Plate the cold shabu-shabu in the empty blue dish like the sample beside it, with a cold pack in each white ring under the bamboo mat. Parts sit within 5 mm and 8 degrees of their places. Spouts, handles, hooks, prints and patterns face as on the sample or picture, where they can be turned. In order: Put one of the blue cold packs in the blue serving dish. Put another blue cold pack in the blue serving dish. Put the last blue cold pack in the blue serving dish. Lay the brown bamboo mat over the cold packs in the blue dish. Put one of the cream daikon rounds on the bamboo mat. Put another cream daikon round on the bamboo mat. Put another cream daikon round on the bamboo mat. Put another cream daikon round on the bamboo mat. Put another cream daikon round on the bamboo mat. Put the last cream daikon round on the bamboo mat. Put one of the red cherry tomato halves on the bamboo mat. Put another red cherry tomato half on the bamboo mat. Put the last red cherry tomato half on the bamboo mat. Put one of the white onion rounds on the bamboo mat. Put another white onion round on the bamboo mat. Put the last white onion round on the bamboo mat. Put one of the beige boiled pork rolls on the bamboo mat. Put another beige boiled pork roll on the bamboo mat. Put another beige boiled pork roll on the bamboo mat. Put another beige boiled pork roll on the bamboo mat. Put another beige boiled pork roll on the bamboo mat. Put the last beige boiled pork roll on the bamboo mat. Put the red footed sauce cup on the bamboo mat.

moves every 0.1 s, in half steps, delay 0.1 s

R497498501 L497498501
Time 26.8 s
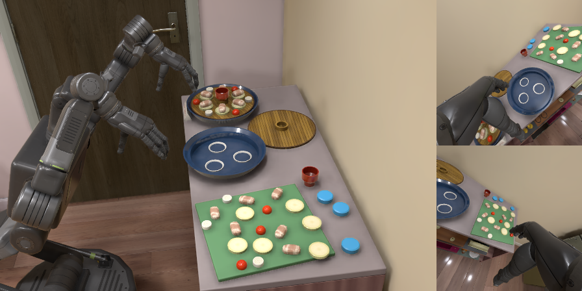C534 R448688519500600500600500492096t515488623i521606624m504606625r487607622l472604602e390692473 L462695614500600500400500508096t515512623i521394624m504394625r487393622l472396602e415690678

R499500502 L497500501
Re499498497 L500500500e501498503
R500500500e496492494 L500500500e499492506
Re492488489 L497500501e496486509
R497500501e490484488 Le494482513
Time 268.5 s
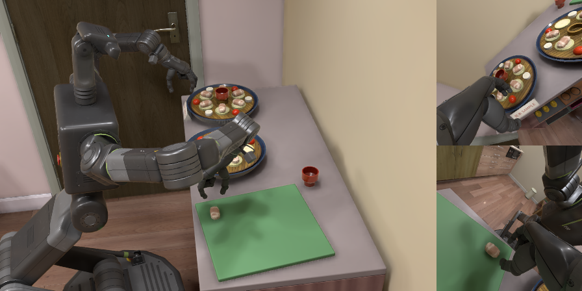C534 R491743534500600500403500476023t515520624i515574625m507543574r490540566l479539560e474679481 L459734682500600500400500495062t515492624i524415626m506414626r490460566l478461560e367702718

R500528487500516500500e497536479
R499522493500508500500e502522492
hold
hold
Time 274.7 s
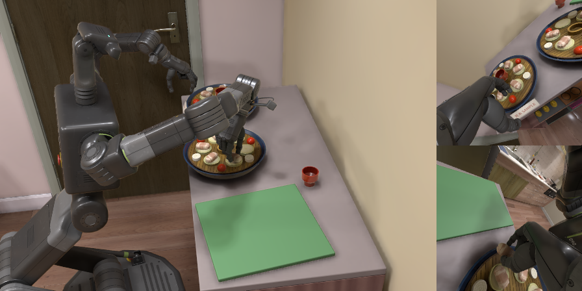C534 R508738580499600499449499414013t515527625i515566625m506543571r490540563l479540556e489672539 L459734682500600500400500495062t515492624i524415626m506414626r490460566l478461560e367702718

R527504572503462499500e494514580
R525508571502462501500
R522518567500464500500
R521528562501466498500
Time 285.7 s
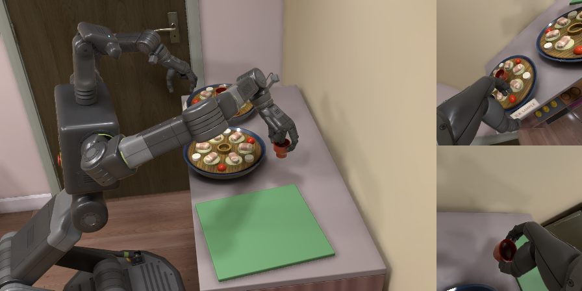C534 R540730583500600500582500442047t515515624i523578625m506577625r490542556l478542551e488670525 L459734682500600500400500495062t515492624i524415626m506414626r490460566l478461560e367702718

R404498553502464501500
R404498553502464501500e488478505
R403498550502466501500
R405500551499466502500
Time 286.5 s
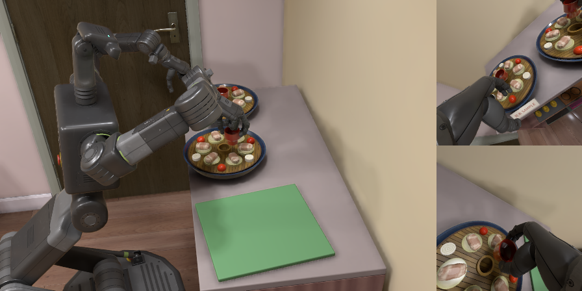C534 R503733604500600500599500487047t515515624i523578625m506577625r490542556l478542551e485664531 L459734682500600500400500495062t515492624i524415626m506414626r490460566l478461560e368702718

R480518508
R493512501499498502500
hold
R499498497
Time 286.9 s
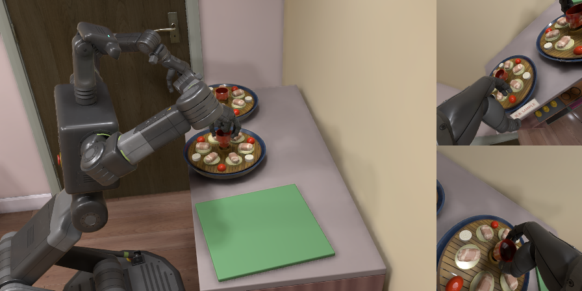C534 R499737606499600500600500491047t515515624i523578625m506577625r490542556l478542551e486666533 L459734682500600500400500495062t515492624i524415626m506414626r490460566l478461560e368702718

Rt499512499i500495500r500501500
hold
hold
R499498497
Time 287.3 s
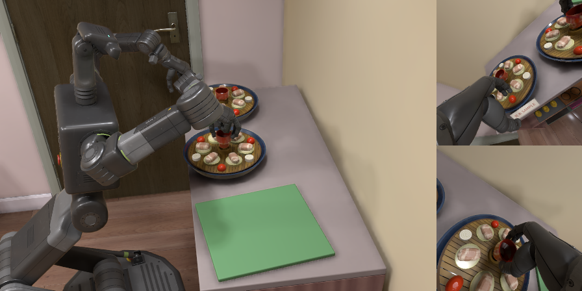C534 R499737606499600500600501491047t514515624i524577626m506577625r490543556l478542551e486665533 L459734682500600500400500495062t515492624i524415626m506414626r490460566l478461560e368702718

R497500496
R497502496
R497506496t501512498
R498508499
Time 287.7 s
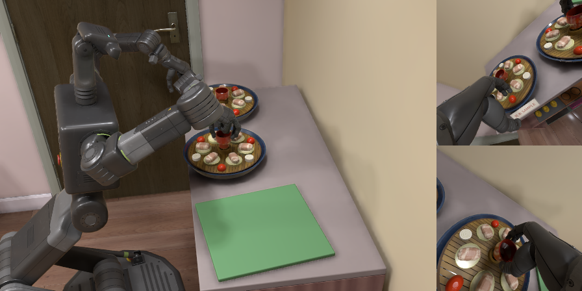C534 R499737606499600500600501491047t514515624i524577626m506577625r490543556l478542551e486666533 L459734682500600500400500495062t515492624i524415626m506414626r490460566l478461560e368702718

R498510499
R499508497
R499510497
R499510497
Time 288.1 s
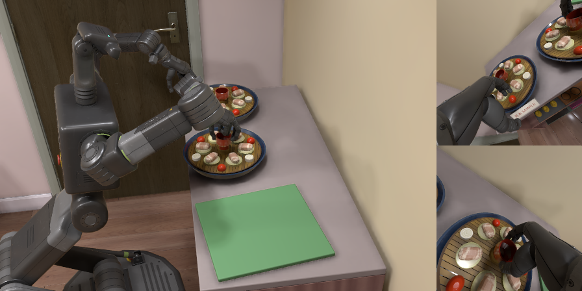C534 R499740606499600500600501491047t514515624i524577626m506577626r490543556l478542551e487667534 L459734682500600500400500495062t515492624i524415626m506414626r490460566l478461560e368702718

R499510497
R499504497t502512499
hold
hold
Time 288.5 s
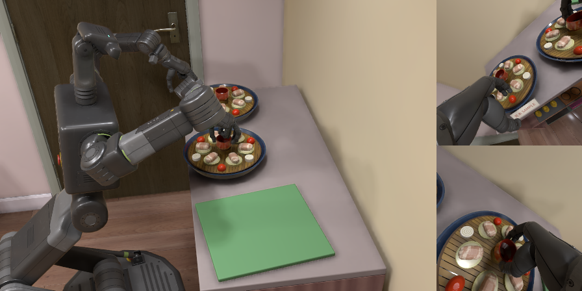C534 R499742606499600500600501491047t515515624i524577626m506577626r490543556l478542551e487668534 L459734682500600500400500495062t515492624i524415626m506414626r490460566l478461560e368702718

R499498497t501509499i499496499m500495498
Rt500503500i500499500m500498500
Rt499499500i500501500m500501500
Rt499499500i500501500m500502500
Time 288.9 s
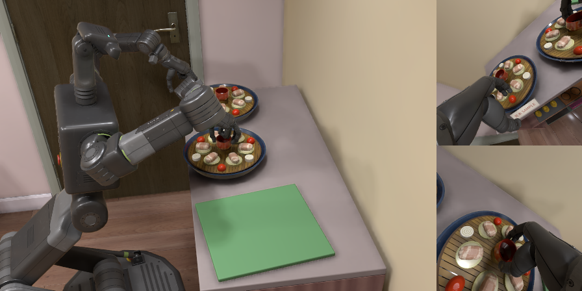C534 R499742606499600500600501491048t515514625i524578625m506578625r490543556l478542551e487668534 L459734682500600500400500495062t515492624i524415626m506414626r490460566l478461560e368702718

Rt500498500i500502500m500502500
Rt500498500i500503500m500503500
Rt500495500i500506500m500506500r500499501l500499501
Rt500493500i500509500m500509500r500500503l500499504
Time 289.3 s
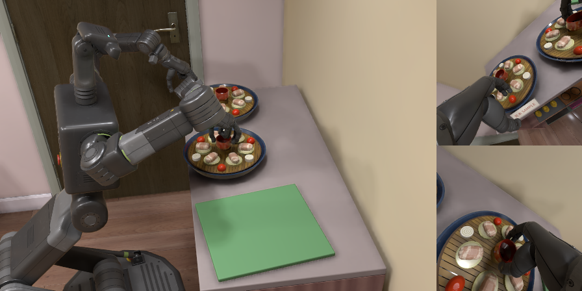C534 R499742606499600500600501491053t515512625i524580626m506580625r490543556l478542551e487668534 L459734682500600500400500495062t515492624i524415626m506414626r490460566l478461560e368702718

Ri500507500m500507500r500499504l500499503
Rr500497505l501499505
R497496496r500498506l501499504
R499484493l501499504
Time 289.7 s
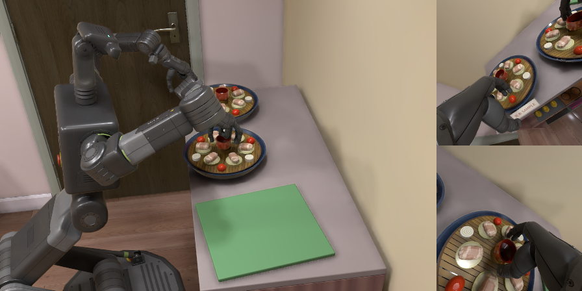C534 R499742606499600500600501491068t515505625i524588626m506588625r490541560l478540555e487668534 L459734682500600500400500495062t515492624i524415626m506414626r490460566l478461560e368702718

R501468485501498498500r500501503e491482478
R509462455501492498500r500500502e487478442
R513466424500486500500l500500501
R517480399500482500500
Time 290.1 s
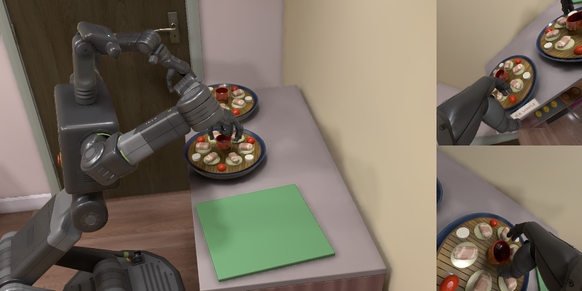C534 R500737602500600500600500494068t515505625i524589626m506589625r490540565l479539559e486665528 L459734682500600500400500495062t515492624i524415626m506414626r490460566l478461560e368702718

R519492391500480500500
R517500390499480502500
R517498390500480500500
R514498391500480500500e444546367
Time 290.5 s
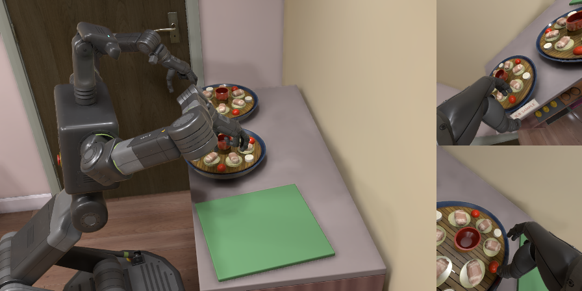C534 R504735581500600500600500507068t515505625i524589626m506589625r490540566l478539560e482669501 L459734682500600500400500495062t515492624i524415626m506414626r490460566l478461560e368702718

R512500387500482500500
R511498389500482500500
R510502391500482500500
R508514408500484500500
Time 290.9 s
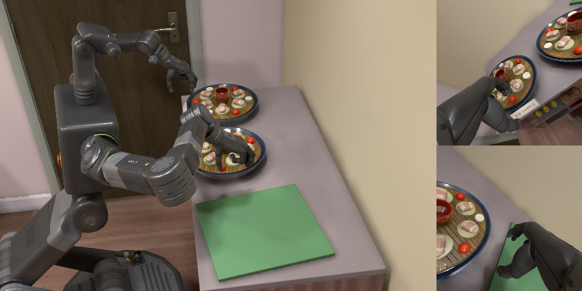C534 R507735558500600501598500521068t515505625i524589626m506589625r490540566l478539560e468682474 L459734682500600500400500495062t515492624i524415626m506414626r490460566l478461560e367702718

R506524429500486500500
R504528457497492501500
R501524480
R500514496
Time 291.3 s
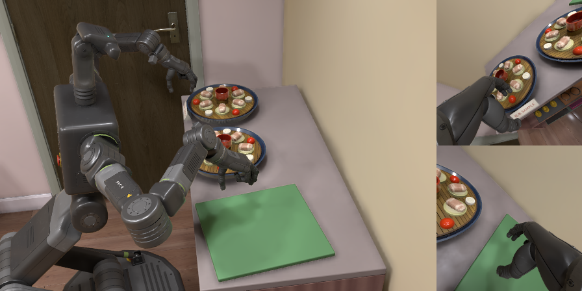C534 R508740542500600500595500531068t515505625i524589626m506589625r490540566l478539560e455697460 L459733681500600500400500495062t515492624i524415626m506414626r490460566l478461560e367702718

R500504500500500500500
hold
hold
hold
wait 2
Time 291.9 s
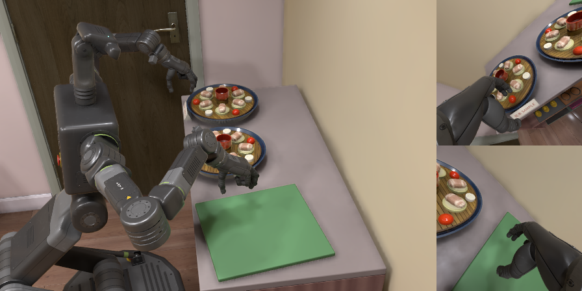C534 R508741542500600500595500531068t515505625i524589626m506589625r490540566l478539560e455697460 L459733682500600500400500495062t515492624i524415626m506414626r490460566l478461560e367702718

R501500503
hold
hold
hold
R500498500
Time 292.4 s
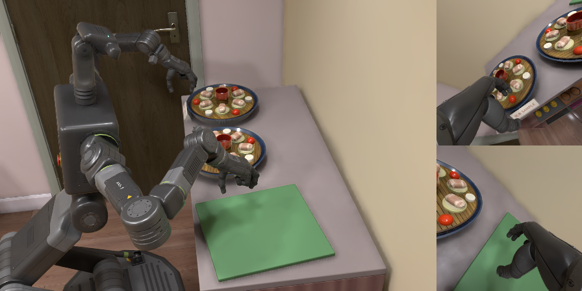C534 R508741542500600500595500531068t515505625i524589626m506589625r490540566l478539560e456697461 L459733682500600500400500495062t515492624i524415626m506414626r490460566l478461560e367702718

hold
hold
hold
hold
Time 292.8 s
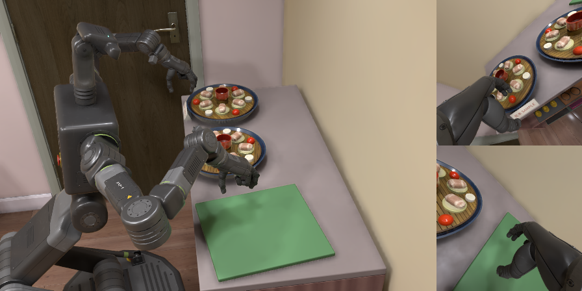C534 R508741542500600500595500531068t515505625i524589626m506589625r490540566l478539560e456697461 L459733682500600500400500495062t515492624i524415626m506414626r490460566l478461560e367702718

hold
hold
hold
hold
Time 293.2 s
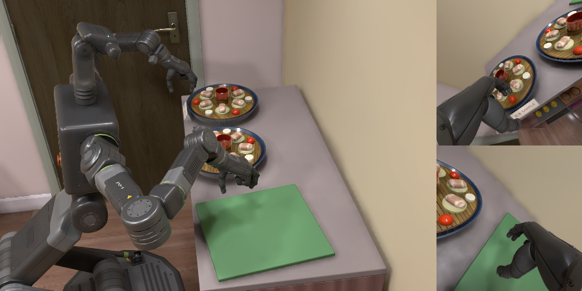C534 R508741542500600500595500531068t515505625i524589626m506589625r490540566l478539560e456697461 L459733682500600500400500495062t515492624i524415626m506414626r490460566l478461560e367702718

done
